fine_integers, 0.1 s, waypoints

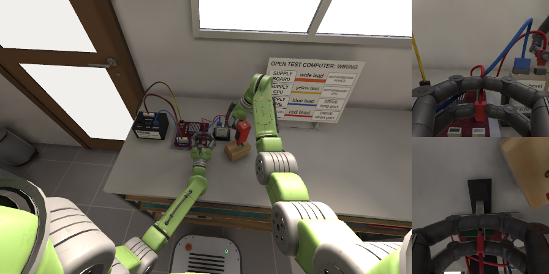R 639 -57 964, 2 37 -93, -100 4 -1, 0, tips 18 -6 129, 18 4 129, -18 9 130, -18 -10 130. L 586 61 937, 100 -1 1, -1 -100 0, 0, tips 19 8 132, 18 -5 132, -18 -13 130, -18 13 130. Base. Camera 106 7 1592, 58 5 -81, 9 -100 0
63862,-5711,96435,-19739,20478,3667,0,1776,-600,12905,1842,353,12914,-1842,918,13006,-1842,-999,13011,58642,6070,93716,22018,-21,22315,0,1885,787,13178,1842,-470,13190,-1842,-1256,13044,-1842,1324,13011,0,0,0

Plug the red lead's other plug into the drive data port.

63839,-5718,96323,-19739,20466,3655,0,1881,1063,11528,1842,-2146,10624,-1842,-1853,10737,-1842,1803,10727,58637,6074,93723,22153,75,22250,0,1870,-1290,11375,1842,2472,10470,-1842,1532,10889,-1842,-1557,10875,2,-65,0
